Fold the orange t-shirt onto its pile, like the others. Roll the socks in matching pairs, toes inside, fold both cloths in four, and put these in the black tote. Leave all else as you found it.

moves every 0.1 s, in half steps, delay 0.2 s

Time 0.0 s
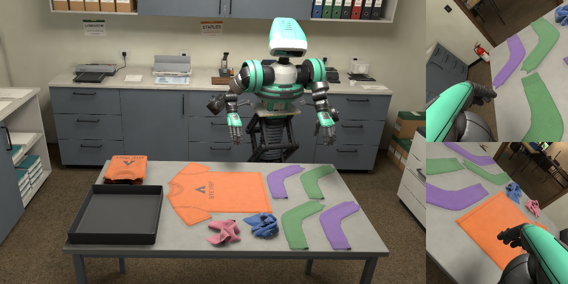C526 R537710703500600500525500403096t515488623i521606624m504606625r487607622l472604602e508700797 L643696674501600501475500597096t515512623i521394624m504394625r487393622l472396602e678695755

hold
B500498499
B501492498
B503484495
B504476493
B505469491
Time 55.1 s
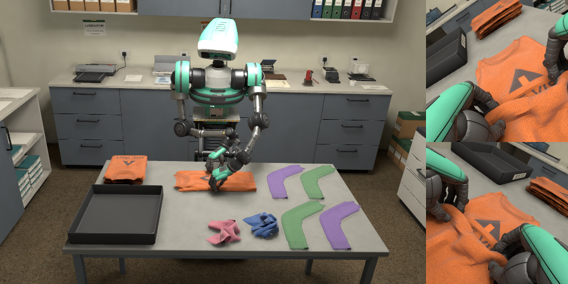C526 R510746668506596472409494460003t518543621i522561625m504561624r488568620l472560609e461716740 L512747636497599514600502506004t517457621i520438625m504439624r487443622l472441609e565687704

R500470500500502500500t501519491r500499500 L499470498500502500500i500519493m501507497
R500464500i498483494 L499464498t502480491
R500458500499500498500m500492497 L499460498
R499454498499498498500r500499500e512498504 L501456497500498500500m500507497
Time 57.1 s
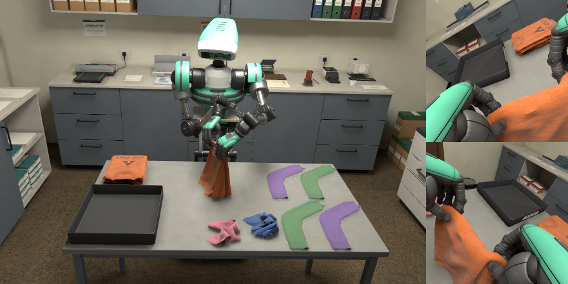C526 R505695656523593472423500436002t518543622i519561625m503559625r488564620l473556609e472710730 L516696623494599513595502531003t518457622i522438626m504441625r487447622l472446609e571671696

R486466478497476499500e462488460 L513466494499478503500
R485466479497474502500e456484459 L516468495499476503500
R485468479497472502500e456484463 L516468495499476503500
R485470479498472501500e464486473 L514470496499476503500i497522492
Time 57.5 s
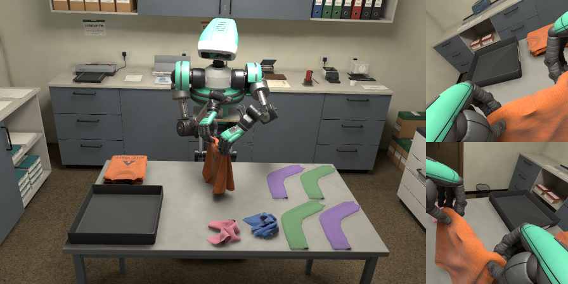C526 R503689652528593474434499425002t518543622i519561625m503559625r488564620l473556609e467708724 L518689622490599511590504543003t517457622i522438626m504441626r487447622l472446609e574671697

R484472477498474501500e464484475 L512472497499476503500
R484474477496474500500e457482472 L514476496499476503500m500510496l500501500
R484476477496474500500e451480474 L515478498499476503500t503476488r500501500
R486480478498474501500e452478475 L513480499499476503500
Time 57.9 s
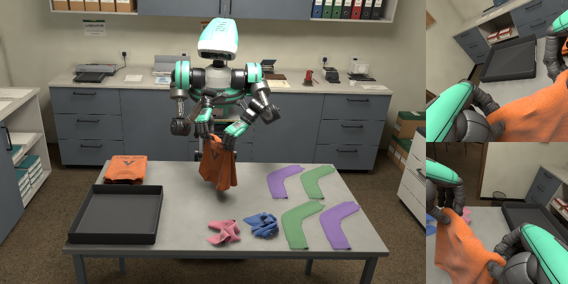C526 R500682646531593479452496412002t518543622i519561625m503559625r488564620l473556609e455703716 L521682620486599508579506561003t515458622i519439627m504441626r487447622l472446609e578673698

R489480474497474502500e453476477 L512478500498476504500i501522491
R490482476494474501500e451478481 L509484504496476505500
R491482477492474502500e449476482 L509484504496476505500
R492484475490474504500e452476487 L509484504496476505500e522512512
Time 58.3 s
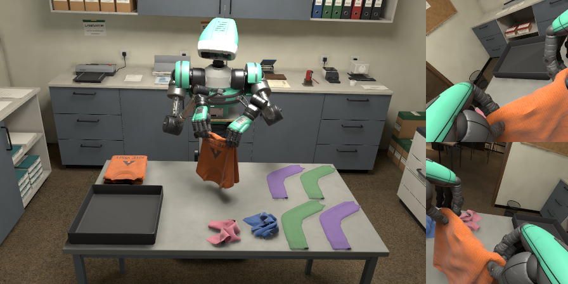C526 R497678641534593483470493405002t519543622i519561625m503559625r488564620l473556609e445699711 L524679620482598503567510574003t514458622i518439627m504441626r487448622l472447609e582675700

R492484475490476504500m501493497e466480490 L508486505494474506500
R492484475490476504500 L509486506494474506500
R493486474490476504500 L508486509494476506500
R495488473490474504500 L508488509496476505500
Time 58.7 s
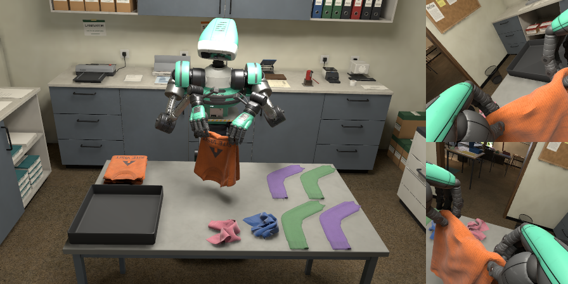C526 R495675636534593483487487402001t519543622i519561625m504558625r488564620l473556609e438695709 L525676620479598496553515584003t514458622i518439627m504440626r487448622l472447609e585677702

R495488473491474505500 L507488507496474505500
R493490474491476505500 L505490509493474504500
R495492473490476504500 L505490511493474504500
R497492472490476504500i501481493 L506492513496474505500
